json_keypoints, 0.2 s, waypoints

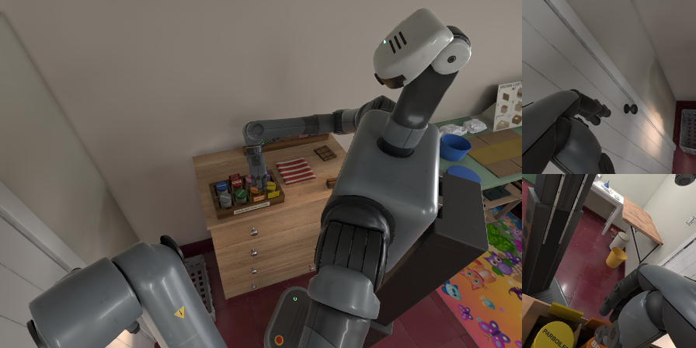R 415 -173 123, -7 -1 -100, -54 84 3, 13, tips 17 32 124, 25 62 125, 6 62 125, -13 40 67. L 398 458 457, 0 0 -100, -100 0 0, 96, tips 17 13 122, 29 -106 123, 6 -107 125, -18 -107 121. Base. Camera 116 473 920, 30 -63 -72, -89 -45 2
{"right": {"points": [424.0, -171.7, 242.8, 424.1, -187.0, 122.7, 406.2, -159.1, 123.7], "thumb": [17.0, 32.2, 123.7], "index": [24.8, 61.9, 125.1], "middle": [5.6, 61.7, 124.7], "ring": [-13.1, 40.1, 66.8]}, "left": {"points": [397.7, 457.8, 576.5, 339.6, 457.7, 456.6, 455.6, 457.6, 456.5], "thumb": [16.8, 12.6, 122.0], "index": [29.1, -106.0, 123.5], "middle": [5.6, -106.9, 124.6], "ring": [-18.0, -107.0, 121.0]}, "base": [0.0, 0.0, 0.000]}

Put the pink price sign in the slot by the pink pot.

{"right": {"points": [421.0, -202.8, 244.8, 419.2, -217.2, 124.5, 406.0, -186.4, 125.6], "thumb": [17.1, 32.1, 123.7], "index": [24.8, 62.7, 124.8], "middle": [5.6, 61.8, 124.7], "ring": [-13.3, 40.1, 67.2]}, "left": {"points": [397.5, 457.3, 576.7, 339.4, 457.3, 456.7, 455.4, 457.3, 456.7]}}
